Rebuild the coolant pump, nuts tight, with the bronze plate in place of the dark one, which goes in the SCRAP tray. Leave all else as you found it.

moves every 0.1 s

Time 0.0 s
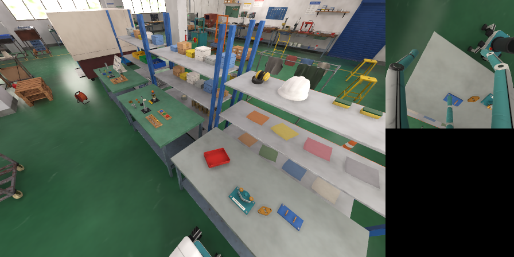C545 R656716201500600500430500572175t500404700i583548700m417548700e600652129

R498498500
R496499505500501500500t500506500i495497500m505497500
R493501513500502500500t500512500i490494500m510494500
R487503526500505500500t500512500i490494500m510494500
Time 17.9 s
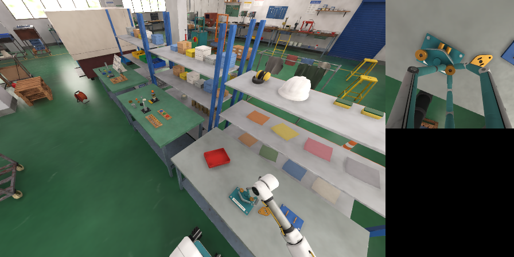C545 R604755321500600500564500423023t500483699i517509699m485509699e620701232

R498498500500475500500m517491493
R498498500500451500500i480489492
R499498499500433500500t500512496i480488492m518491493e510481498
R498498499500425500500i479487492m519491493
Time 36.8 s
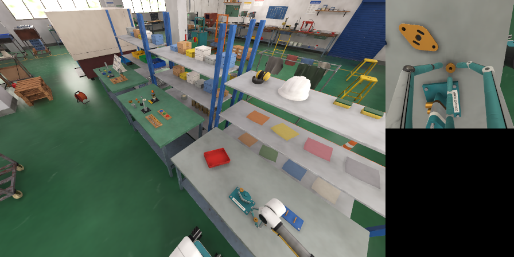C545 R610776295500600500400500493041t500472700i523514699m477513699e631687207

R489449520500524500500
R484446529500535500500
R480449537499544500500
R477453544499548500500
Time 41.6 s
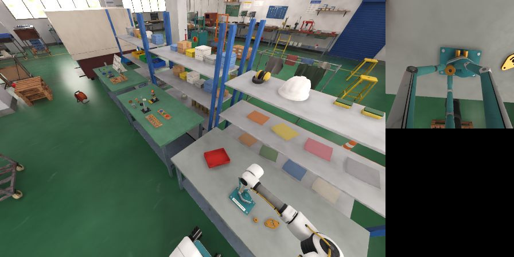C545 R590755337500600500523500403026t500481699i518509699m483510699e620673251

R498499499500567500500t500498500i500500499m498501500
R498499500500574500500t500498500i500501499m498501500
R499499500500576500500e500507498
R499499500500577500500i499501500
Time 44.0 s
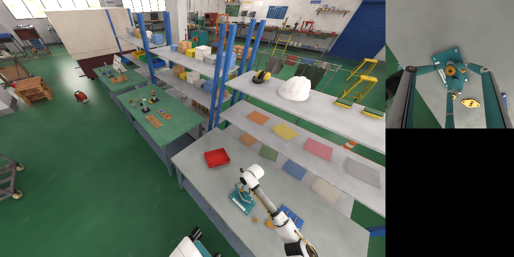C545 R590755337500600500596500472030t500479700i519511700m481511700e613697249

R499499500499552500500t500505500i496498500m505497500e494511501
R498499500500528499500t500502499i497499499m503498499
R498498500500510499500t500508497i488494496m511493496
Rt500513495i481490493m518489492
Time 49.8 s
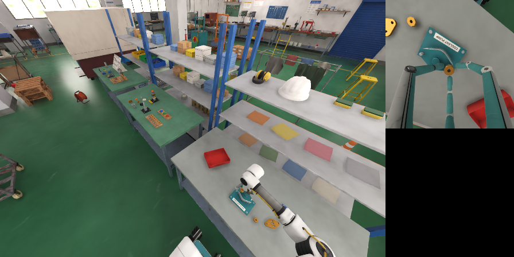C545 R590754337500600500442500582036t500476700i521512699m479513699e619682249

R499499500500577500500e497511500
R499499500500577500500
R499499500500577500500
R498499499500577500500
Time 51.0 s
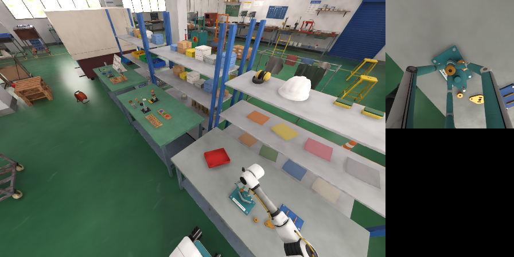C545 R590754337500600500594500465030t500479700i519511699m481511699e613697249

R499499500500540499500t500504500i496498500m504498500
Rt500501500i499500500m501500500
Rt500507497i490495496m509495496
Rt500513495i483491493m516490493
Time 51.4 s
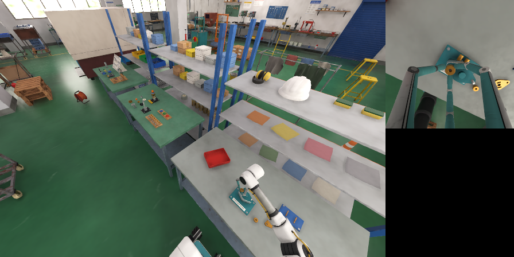C545 R590754337500600500568500427024t500482699i517509699m484510699e612700249

Rt500515495i481490493m518489493
Rm518489493
Ri481490493m518488493
R498498500500487500500t500515495i480490493m519488493e504493500
R498498500500463500500i480489492m519487492
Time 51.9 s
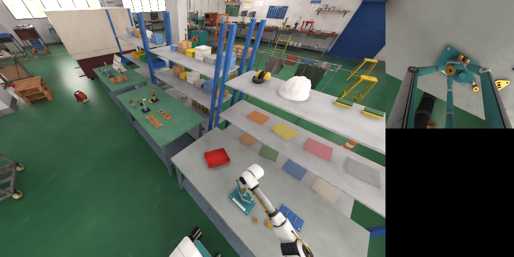C545 R590754337500600500570500429022t500484699i516509699m485509699e612699249

R498498500500441500500t500516495i479489492m520488492
R498498499500428500500i480487492
R498498499500424500500t500516494m522488491e509481500
R499498500500423500500t500516494i480486491m523488491
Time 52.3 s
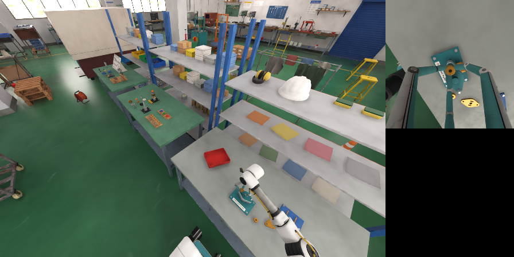C545 R590754337500600500599500483022t500484699i515510699m484508699e615694249

R499498500500422500500i479485491
R498498500500422500500t500517494m524487490e507482501
R498498500500422500500
R498498500500422500500t500518494i478485491m525487490
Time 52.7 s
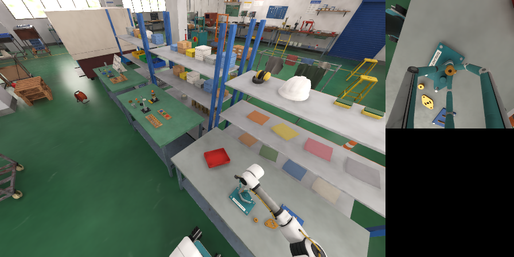C545 R590754337500600500567500574022t500484698i515510699m484508699e617688249

R498498501500422500500i477484490m526487489
R498498501500422500500t500519493e504484501
R498498501500423500500i478485490m527487489
R498498501500423500500
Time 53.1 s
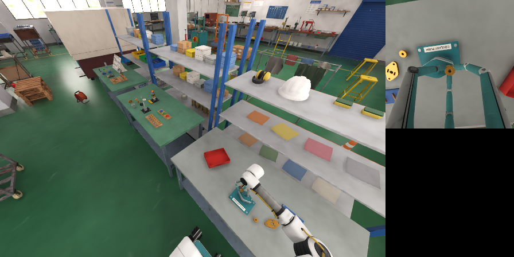C545 R590754337500600500484500599022t500483698i515509699m484508699e618683249

R497498500500422500500
R497498500500422500500
R497498500500422500500e503487501
R497498500500422500500
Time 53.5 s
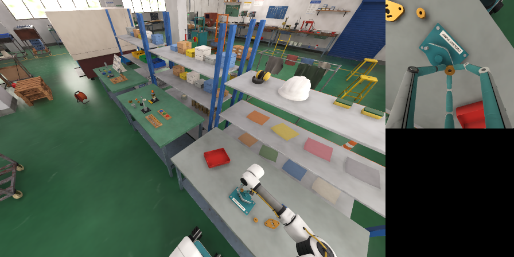C545 R590754337500600500419500558022t500483698i515509699m484508699e619680249

R497498500500422500500
R497498500500422500500
R497498500500422500500
R497498500500422500500e501490502
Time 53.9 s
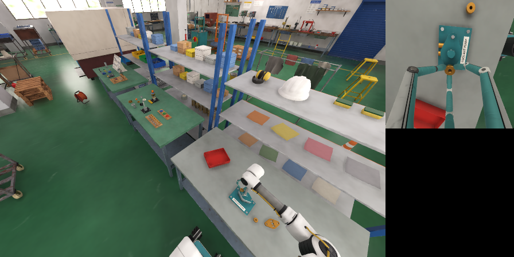C545 R590754337500600500404500473022t500483698i515509699m484508699e619676250

R497498500500422500500
R497498500500423500500
R497498499500423500500
R497498499500422500500e501490501
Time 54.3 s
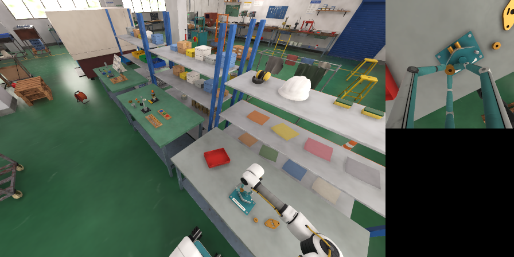C545 R590754337500600500471500404022t500483698i516508699m485508699e620673250

R497498499500437500500t500510497i488492496m513494496
R498498499500465500500t500501500i499500500m499500500
R498498499500502500500t500499500i500501500m499500500
R498499499500537500500t500498500i500501500m498500500
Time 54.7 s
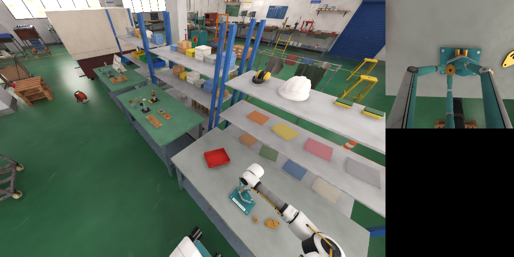C545 R590754337500600500521500402025t500482699i518510699m484509699e620671250

R498499500500560500500t500498500i501501500m498501500
R499499500500572500500t500498500
R499499500500575499500t500498500i502501499m498501500e500508497
R500499500500576499500i501501499
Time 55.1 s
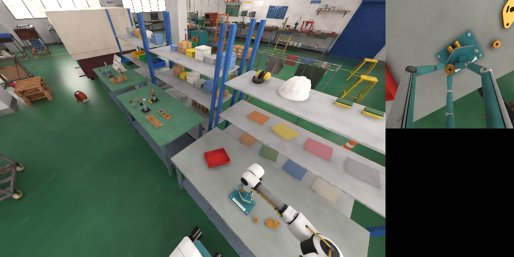C545 R590754337500600500449500414030t500479699i519511699m482510699e620674250

R499499500500577500500t500499500i501501500m498501500
R498500500500577500500t500498500m498502500e499508499
R499499500500577500500
R499499500499577500500
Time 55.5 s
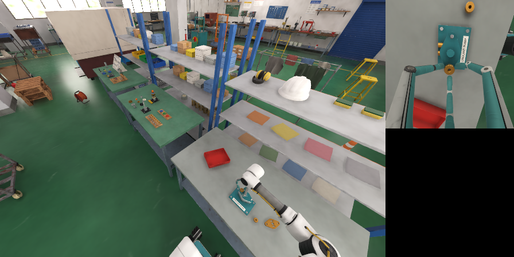C545 R590754337500600500401500485034t500477699i521512699m480512699e620677249

R498499499499577500500i500501500
R498500500500577500500e498510500
R499499500500576499500
R499499500500576500500
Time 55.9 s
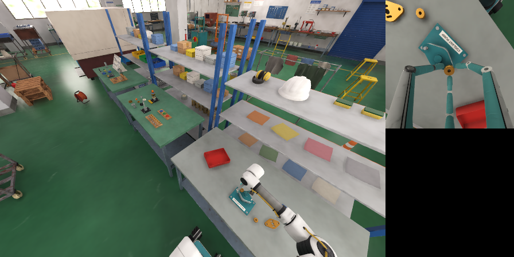C545 R590754337500600500426500567035t500476699i520512699m479512699e619680249

R498499500500577500500
R499499499500577500500e497513499
R499499500500577500500
R499499499500576500500
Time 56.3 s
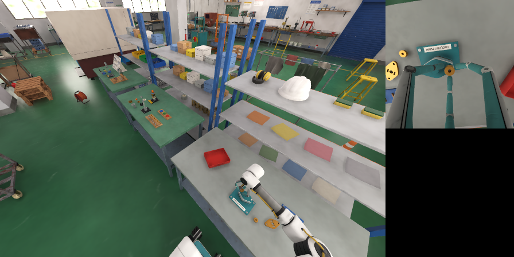C545 R590754337500600500505500600035t500476699i520512699m479512699e618684249

R498499500500577500500e497512498
R498500500500577500500
R498499500500577500500
R498500500500576500500
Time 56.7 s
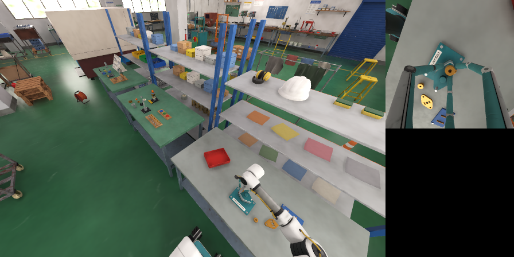C545 R590754337500600500581500559035t500476699i520512699m479512699e617689249

R499499500500576500500e494515500
R499499500500577500500
R499499500499577499500t500504500i497498500m504498500
R498499500499577500500
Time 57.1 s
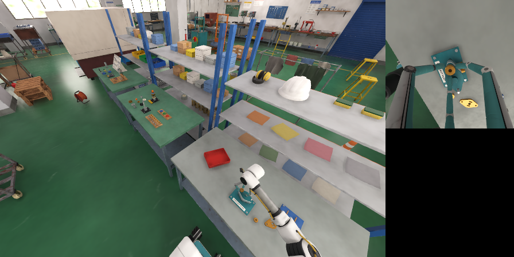C545 R590754337500600500597500475033t500477699i520512699m480512699e614695249

R498499500500563500500t500504500i497498500m504498500e493514501
R499499500500540499500t500504500i497498500m504498500
Ri501500500m504498500
R498499499i496498499m504497499
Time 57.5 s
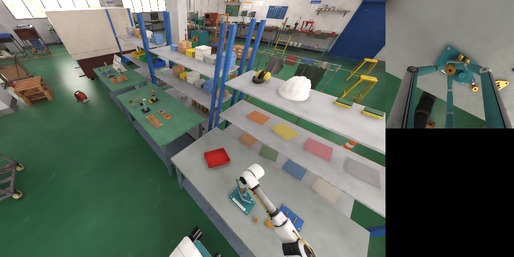C545 R590754337500600500570500428026t500481699i518510699m484510700e613698249

R498499500500501500500t500510497i486492495m512492495
Rt500514495i481490493m517489493
R499499500500496500500
R499499500500477500500m516489493
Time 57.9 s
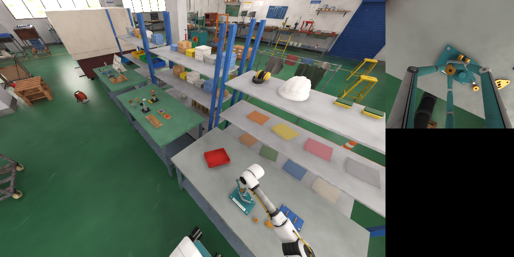C545 R590754337500600500569500427022t500483699i516510699m486509699e613698249

R499499500500455500500i482489494m517488493
R498499499500438500500t500514495i483488493
R498498499500430500500m519489492e509482499
R498499500500428500500i483487493m520489492
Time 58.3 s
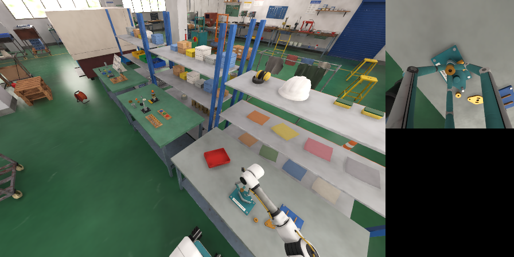C545 R590754336500600500598500479022t500483698i516510699m485508699e614694249

R498498500500428500500t500515495i482487493
R498498500500428500500i481486492m521488491
R498498500500428500500e507483499
R498499500500428500500t500516495m522487491
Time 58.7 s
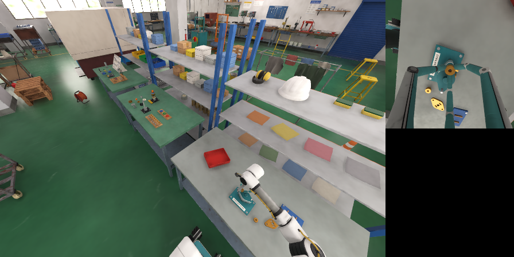C545 R590754336500600500587500549022t500483698i516510699m485509699e617689249

R498498500500428501500t500516494i480485491
R498499500500427501500t500518493i478484490m525486489
R498498500500427500500
R497498500500428500500t500518494e504486500
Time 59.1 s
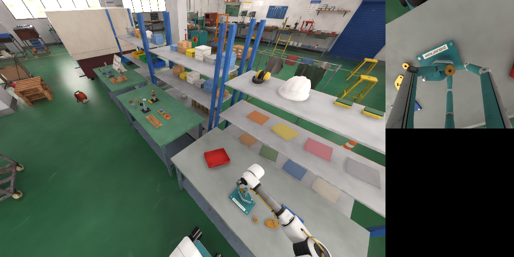C545 R590754337500600500512500599022t500483698i515510699m485509699e618685249

R497498500500428500500
R497498500500428500500
R497498500500428500500
R497498499500427500500i480484491
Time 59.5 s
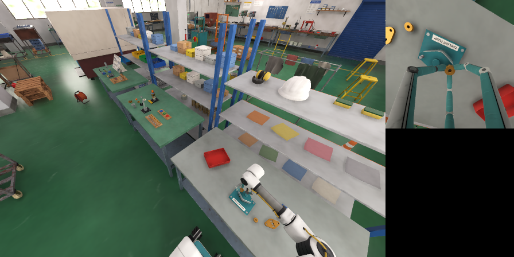C545 R590754337500600500435500576022t500483698i515509698m485508699e619681249

R497498499500427500500e502490501
R497498499500428500500
R497498499500428500500
R497498499500428499500e501489503
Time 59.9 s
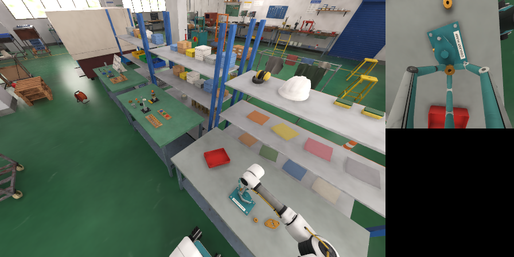C545 R590754337500600500400500502022t500482698i515509698m485508699e619677249

R497498499500428499500
R498498499500427500500
R498498499500427500500
R498498499500428500500
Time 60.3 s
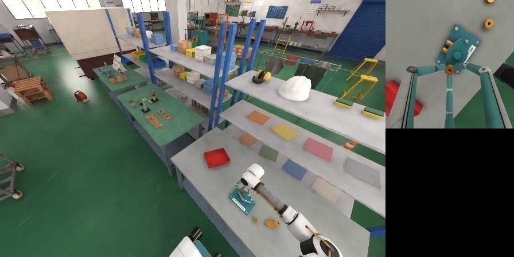C545 R590754337500600500431500427022t500482698i516508699m486508699e620674250

R498498499500428500500e501491501
R498498499500428500500
R499498500500432500500t500514496i484489494m518490493
R499499500500455500500t500505499i494496498m506496498
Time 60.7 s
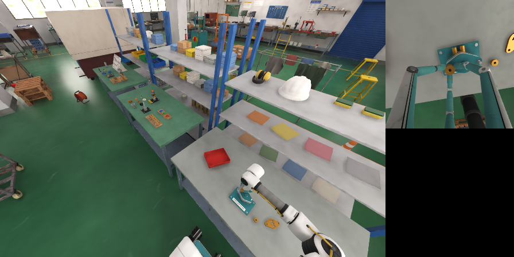C545 R590754336500600500507500400022t500482698i517508699m486508699e620671250

R499499500500484500500t500499500i500501500m499500500
R499499500500521499500t500499500i501500500m499500500
R498499500500550499500t500498500i501500500m499501500e500503499
R498499500500567500500t500498500i502501500m498501500
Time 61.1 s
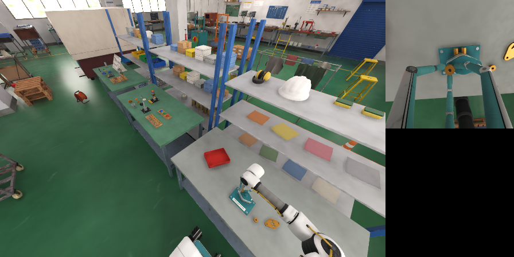C545 R590753337500600500501500400027t500480699i519509699m484509699e620672250

R499499500500574500500t500497500
R499499500500576500500t500499500
R499499500500577500500t500499500i501501500m497502500e499509499
R499499500500577500500t500499500i501502500m497502500
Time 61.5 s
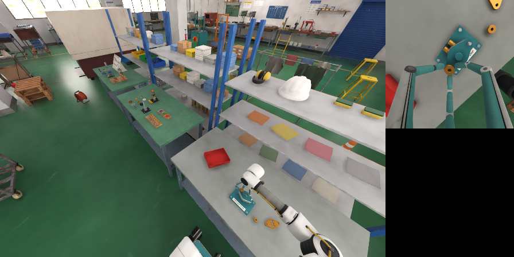C545 R590753337500600500425500434031t500477699i520510699m482511699e620675250

R498499500500577500500
R499499500500577500500t500499500e499508499
R499499500499577500500m499500500
R498499500499576500500
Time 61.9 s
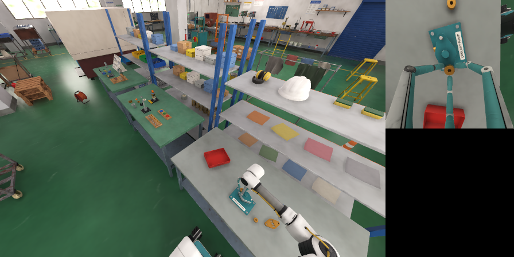C545 R590754337500600500401500517035t500476699i521512699m479512699e620677249

R498499500499576500500
R499499500500576499500e498510499
R499499500500577499500
R499500500500577500500
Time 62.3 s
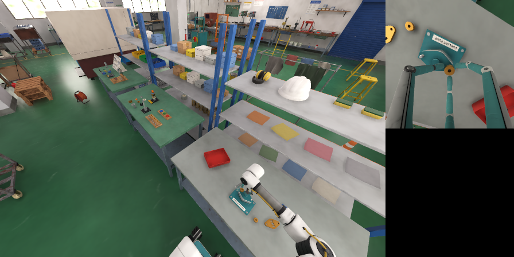C545 R590754337500600500450500587035t500476699i521512699m479512699e619681249

R498500500500577500500
R499499500500577500500e497512499
R498499500500577500500
R499499500500577500500
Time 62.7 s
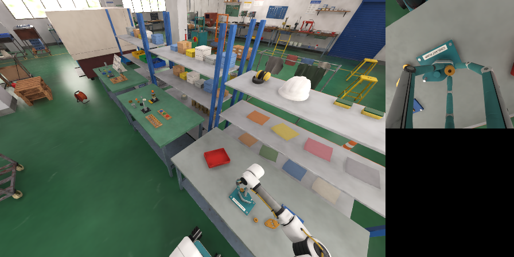C545 R590754337500600500536500593035t500476699i521512699m479512699e618685249

R498500500500577500500e496514499
R499499500500576500500
R498499500500576499500
R499499500500576499500
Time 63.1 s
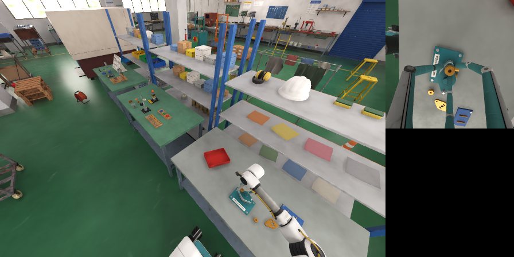C545 R590754337500600500595500531035t500476699i521512699m479512699e616690249

R498499500500577500500t500502500i498499500m502499500e493516500
R499499500500577500500t500504500i496498500m504498500
R499499500500573500500
R499499500500552500500t500504500i496498500m504498500
